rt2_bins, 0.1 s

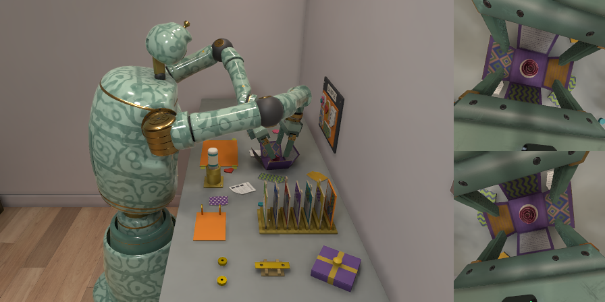R 574 -53 72, -23 2 -97, 12 99 -1, 100. L 519 -47 68, 42 -5 -91, -11 -99 0, 100. Base. Camera 72 -1186 713, 21 86 -47, 97 -24 -1

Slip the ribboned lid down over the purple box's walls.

0 131 128 129 129 124 128 24 126 128 128 128 131 128 22 128 128 128
